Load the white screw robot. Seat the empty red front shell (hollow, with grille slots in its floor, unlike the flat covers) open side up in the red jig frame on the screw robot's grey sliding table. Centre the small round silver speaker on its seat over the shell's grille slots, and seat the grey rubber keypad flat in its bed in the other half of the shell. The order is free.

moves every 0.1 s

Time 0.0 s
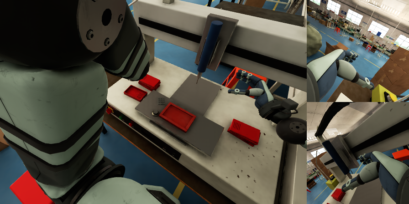C552 R571579337419509558557488581081t513490603i518589604m503590605r489590602e589532248 L446553363486522596599500514081t513510603i518411604m503411605r489410602e484502274

R499499499 L499499499
Lm500501500
Li498500500m500516499r500509501
L500500499i496500500m500537488r500536496
Li496500500m501547468r502553473
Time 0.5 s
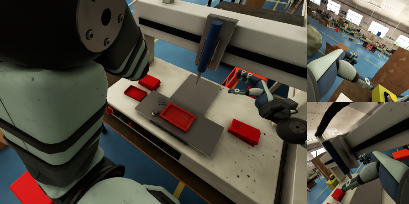C552 R571578337419509558557488581081t513490603i518589604m503590605r489590602e589532248 L446553363486523596599500514073t513510603i515411604m503439599r489435601e484502274

R500500499 Li497500500m502535463r502543457
Lm501515473r502520463
Lr501504481
Lm500501495
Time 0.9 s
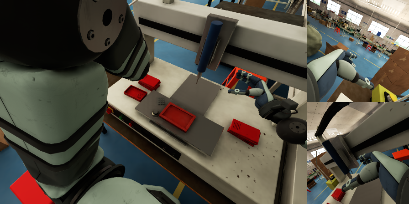C552 R571579337419509558557488581081t513490603i518589604m503590605r489590602e589532248 L446553363486523596599500514061t513511603i513411604m505463566r492467559e484502274

Lm500500496r500499495
L501505501498502500500t500497501i500503501
L505515504495505499500t500492502i500507502m501500497r500500497
R499499499 L509526509492509499500t500498501i500502501m501500500r500500499
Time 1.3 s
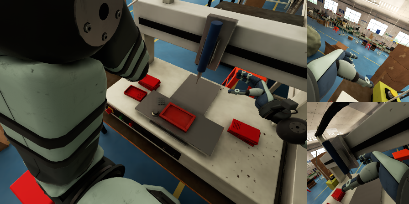C552 R571579337419509558557488581081t513490603i518589604m503590605r489590602e589532248 L448558365491527596600500509054t513506605i513416605m505463561r492466555e483502275

L513533512489513499500t500502499i500498499
L514537513488514498500t500504499i500496499m500500501
L514536512488514498500r500500501
L515535512488515499500
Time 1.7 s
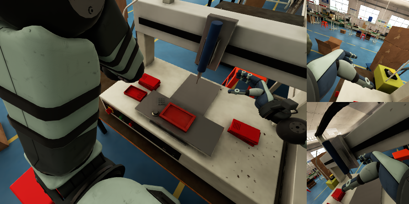C552 R571579337419509558557488581081t513490603i518589604m503590605r489590602e589532248 L455573370510543590599499489060t513510604i513412604m506463562r492466555e479502284

L516533511489516499500
L516531510489516498500
L517529509490516498500
L517526508491517499500
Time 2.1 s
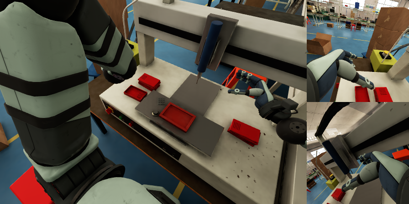C552 R571579337419509558557488581081t513490603i518589604m503590605r489590602e589532248 L463587375531556577594494467059t513509604i513412604m506463562r492466556e470503293

L517524507491517499500
L517522507492518499500
L517520506493518498500
L516517506493518498500
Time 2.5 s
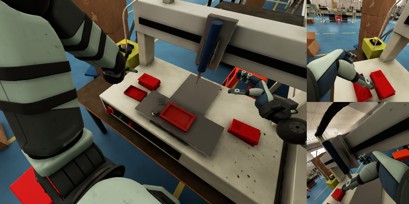C552 R571579337419509558557488581081t513490603i518589604m503590605r489590602e589532248 L470597377549563560583487446059t513509604i513412604m506463562r492466556e456506300

L515515505494519499500
L514513505495519499500e473511511
L513512504496519499500e483510510
L513511504497519499500e488510511
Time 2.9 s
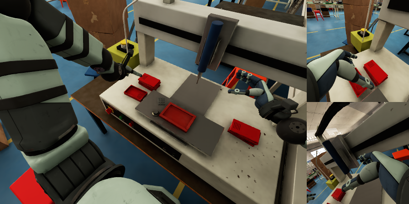C552 R571579337419509558557488581081t513490603i518589604m503590605r489590602e589532248 L477603379564566540565481427059t513509604i513412604m506463562r492466556e445510305

L512510505497520498500e490511512
L509508505498520498500e493511513
L507507504499520498500e495511514
L506506504500519499500e497512515
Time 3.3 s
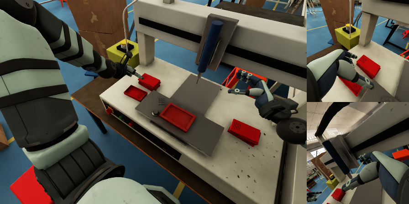C552 R571579337419509558557488581081t513490603i518589604m503590605r489590602e589532248 L481607381574565519542477412059t513509604i513412604m506463562r492466556e441514310

L506506504500519498500e498514516
L504505504501520498500e499515517
L501505503502520498500e496517517
L499505503503519499500
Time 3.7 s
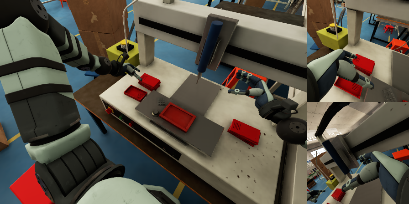C552 R571579337419509558557488581081t513490603i518589604m503590605r489590602e589532248 L482610383577564498515478404059t513509604i513412604m506463562r492466556e440520316

L498505502503519499500
L495505502504519498500
L493505502505519498500
L491506501505518499500
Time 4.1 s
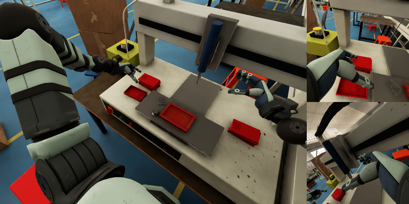C552 R571579337419509558557488581081t513490603i518589604m503590605r489590602e589532248 L480612384575563481488484402059t513509604i513412604m506463562r492466556e434529321

L490505500506518499500
L488506499507518499500
L486506499507518500500
L486506498506517500500
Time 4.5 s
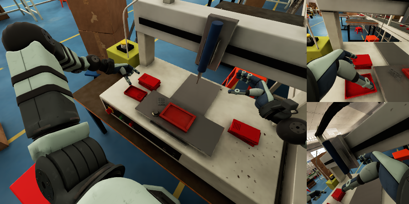C552 R571579337419509558557488581081t513490603i518589604m503590605r489590602e589532248 L474615384569565468463493407059t513509604i513412604m506463562r492466556e429539325

L487506498506515500500e485526505
L489505498506512499500
L492503498504509500500
L496501498502505500500
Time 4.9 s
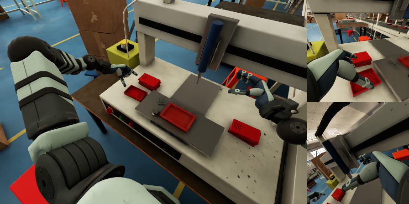C552 R571578337419509558557488581081t513490603i518589604m503590605r489590602e589532248 L470618383563567461448499414059t513509604i513412604m506463562r492466556e424547326

L499499498501503500500
L500499498
hold
hold
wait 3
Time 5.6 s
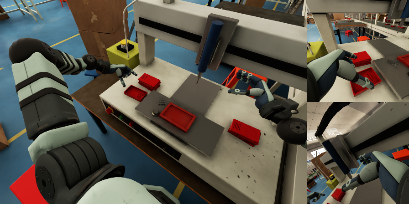C552 R571578337419509558557488581081t513490603i518589604m503590605r489590602e589532248 L470618383563567461447500415059t513509604i513412604m506463562r492466556e424549326

L500498497
L500497497
hold
hold
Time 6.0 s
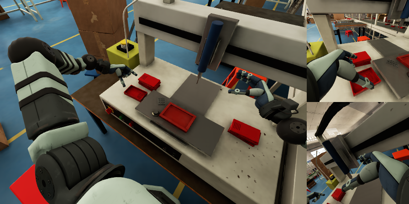C552 R571578337419509558557488581081t513490603i518589604m503590605r489590602e589532248 L470618383563567461447500415059t513509604i513412604m506463562r492466556e424548326

L501501498
L503510498
L506521497500499500500
L508531496
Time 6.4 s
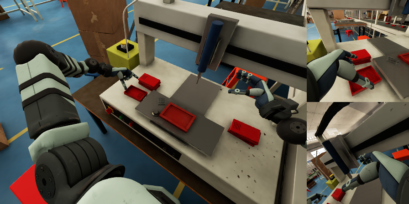C552 R571578337419509558557488581081t513490603i518589604m503590605r489590602e589532248 L471624382563567461448500415059t513509604i513412604m506463562r492466556e424550327

L510535496501499500500
L507531496
L504522497500499500500
L503516497
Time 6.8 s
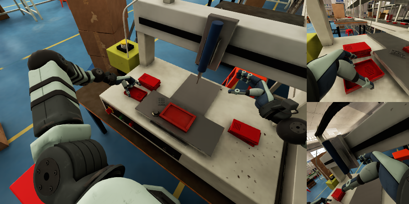C552 R571578337419509558557488581081t513490603i518589604m503590605r489590602e589532247 L474636382563567462449500414059t513509604i513412604m506463562r492466556e425558330

L503513497
L501508497
L500502498
hold
Lt500499500i500502500
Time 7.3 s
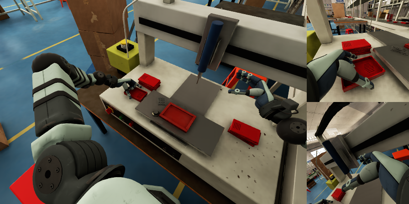C552 R571578337419509558557488581081t513490603i518589604m503590605r489590602e589532248 L474639381563567462449500414059t513509604i513412604m506463562r492466556e426561331

Lt500496501i500505501
Lt500494501
Lt500493501i500506501
Li500507500
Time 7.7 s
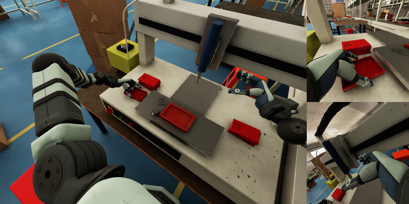C552 R571578337419509558557488581081t513490603i518589604m503590605r489590602e589532248 L474639381563567462449500414051t513504605i513418605m506463562r492466556e426561331

Lt500496500
Lt500499500i500502500
Lt500494501i500505501m500500499r500500499
Lt500488501i500512501m500500497r500500497
Lt500482501i500518501
Lm500500497
Lt501482500i501518500m500500497r500500498
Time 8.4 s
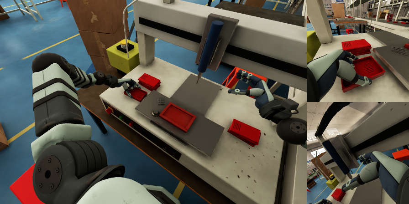C552 R571578337419509558557488581081t513490603i518589604m503590605r489590602e589532248 L474639381563567462449500414045t512500605i512423606m506463559r492466553e426561331

Lr500500498
Lm500500497r500500498
Lr500500498
L500498498
L500492499m500500498r500500498
L501483499
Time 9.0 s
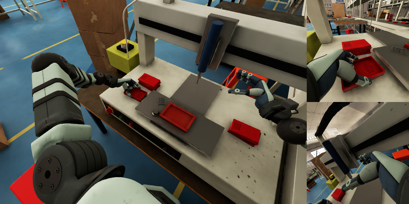C552 R571578337419509558557488581081t513490603i518589604m503590605r489590602e589532248 L474638381563567462449500414044t513500605i513423606m506463555r492466550e426561331

L502469498
L505460494m500499498r500499499
L518465484500501500500
L531477474500502500500
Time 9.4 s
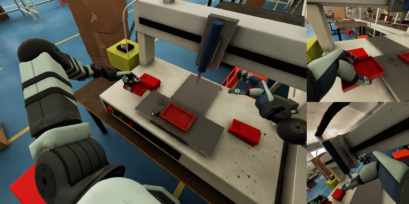C552 R571578337419509558557488581081t513490603i518589604m503590605r489590602e589532248 L478625379563567462448500414045t513500605i513423606m506462553r492465548e427548328

L540489467500502500500
L542497465500502500500r500499499
L543500464500502500500
L542500465500503500500
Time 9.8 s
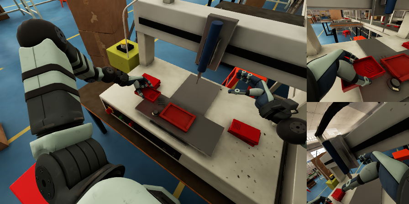C552 R571579337419509558557488581081t513490603i518589604m503590605r489590602e589532248 L495623365562568460446500416045t513500605i513423606m506462552r492465547e436538328

L543499464
L544500463500502500500
L543500464500503499500
L542500465
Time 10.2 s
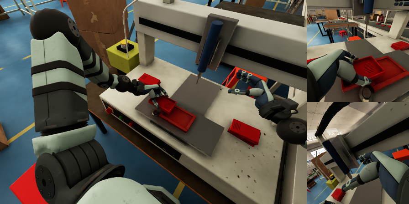C552 R571578337419509558557488581081t513490603i518589604m503590605r489590602e589532248 L513623350560567458443500418045t513500605i513423606m506462552r492464547e446534328

L539500467500502500500
L534501470500502500500
L524505479
L514508488
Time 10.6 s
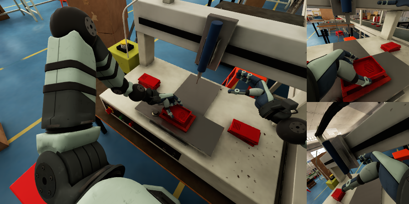C552 R571578337419509558557488581081t513490603i518589604m503590605r489590602e589531248 L527624339559567456441500420045t513500605i513423606m506462552r492464547e455534330

L506506495
hold
L500500499
hold
hold
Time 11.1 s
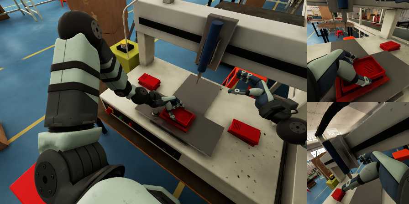C552 R571578337419509558557488581081t513490603i518589604m503590605r489590602e589531248 L529626338560567456441500420045t513500605i513423606m506462552r492464547e457535331

hold
hold
hold
L499499499
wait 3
L499504500
L498508501
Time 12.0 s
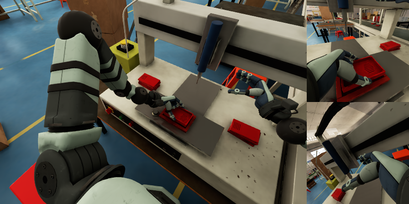C552 R571578337419509558557488581081t513490603i518589604m503590605r489590602e589532248 L528627338560567456441500420045t513500605i513423606m506462552r492464547e457536331

L498509501
L499507499
hold
L500501499
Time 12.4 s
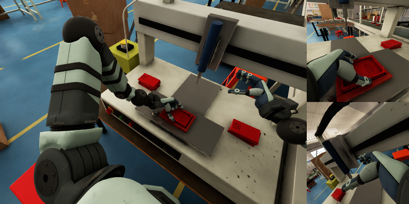C552 R571578337419509558557488581081t513490603i518589604m503590605r489590602e589531248 L528630338560567456441500420045t513500605i513423606m506462552r492464547e457539333

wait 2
L500500499t499486500i500513500
L500499499t500495500i500504500
Lt500500501i500499500
Lt500501500
Li500499500
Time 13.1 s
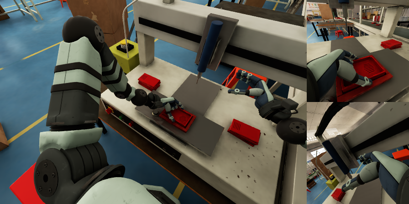C552 R571578337419509558557488581081t513490603i518589604m503590605r489590602e589532248 L528630338560567456441500420048t513502605i513421606m506462552r492464547e457539333

Lt500501500
Lt500503500i500497500
Lt500506499i500493499m500501503r500501502
Lm500501506r500501504
Li500496499m500502506r500502505
Li500498500m500500505r500501505
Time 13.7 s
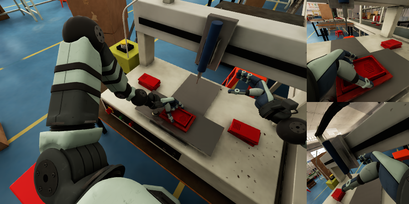C552 R571578337419509558557488581081t513490603i518589604m503590605r489590602e589531248 L528630338560567456441500420057t513508604i513414605m506464558r492466551e457539333

Lm500500504r500500504
Lr500500503
Lm500500502
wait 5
L500498499
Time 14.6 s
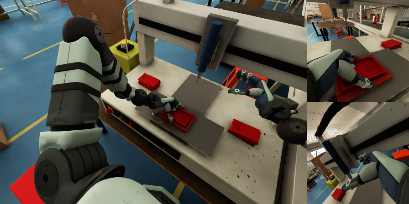C552 R571578337419509558557488581081t513490603i518589604m503590605r489590602e589531248 L528630338560567456441500420058t513508604i513413605m506464562r492466555e457539333

L500493499
L499486499
L497479500
L496474501
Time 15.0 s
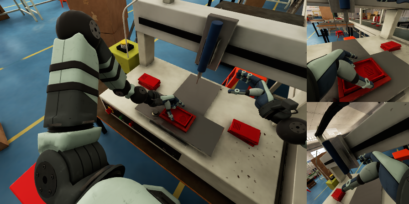C552 R571578337419509558557488581081t513490603i518589604m503590605r489590602e589531248 L527625339560567456441500420058t513508604i513413605m506464562r492466555e456534330

L495475502
L496479502
L497487501
hold
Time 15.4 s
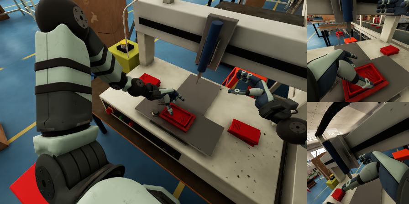C552 R571578337419509558557488581081t513490603i518589604m503590605r489590602e589532248 L526616340560567456441500420058t513508604i513413605m506464562r492466555e453527325

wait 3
Lt500501500i500499500
hold
Lt500502500i500498500
hold
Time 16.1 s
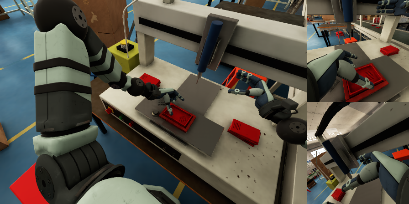C552 R571578337419509558557488581081t513490603i518589604m503590605r489590602e589532248 L526616340560567456441500420059t513510604i513413605m506464562r492466555e453527325

hold
hold
hold
hold
L499500501502504500500t500493501i500508501
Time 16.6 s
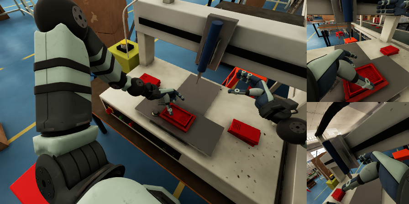C552 R571578337419509558557488581081t513490603i518589604m503590605r489590602e589531248 L526616340559567456440500420060t513510603i513412604m506464562r492466555e453527325

L498501502505509499500t500491500i500511497
L497501504507513498500t500489495i500511494
L497502505508516497500t500490492
L497502505509517496500t499495494i500504494
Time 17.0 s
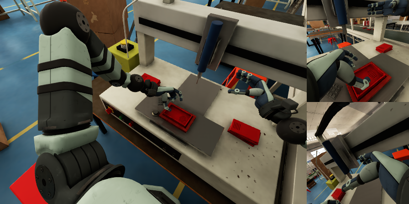C552 R571578337419509558557488581081t513490603i518589604m503590605r489590602e589531248 L524617342552570452426510434040t513496598i513425599m506464562r492466555e453530327

L496502504510517496500t499496494i500503496
L496502504510517497500t500498501i500503500
L497502505509518497500t500500499i500500499
L497502505509518497500t500499500i500501499
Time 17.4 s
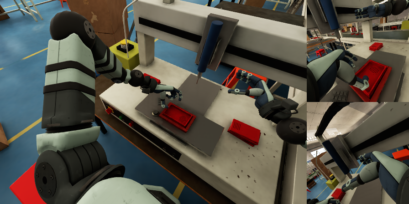C552 R571578337419509558557488581081t513490603i518589604m503590605r489590602e589531248 L523618345543575450413521456036t513494597i513428596m506464562r492466555e453536331

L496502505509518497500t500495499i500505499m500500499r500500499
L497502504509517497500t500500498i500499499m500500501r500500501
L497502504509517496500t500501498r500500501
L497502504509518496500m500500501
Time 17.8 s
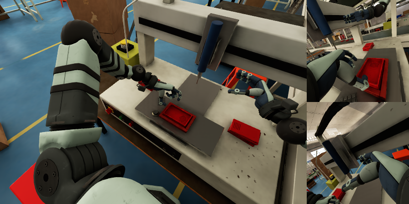C552 R571578337419509558557488581081t513490603i518589604m503590605r489590602e589531248 L521620347534580450406530483035t513493594i513428595m506464563r492466556e455541334

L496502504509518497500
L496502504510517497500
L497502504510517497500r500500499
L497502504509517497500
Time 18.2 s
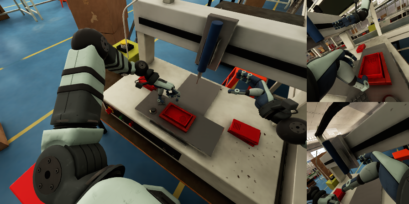C552 R571578337419509558557488581081t513490603i518589604m503590605r489590602e589531248 L519621350525585454407534511036t513494594i513427595m506464563r492466556e457547336

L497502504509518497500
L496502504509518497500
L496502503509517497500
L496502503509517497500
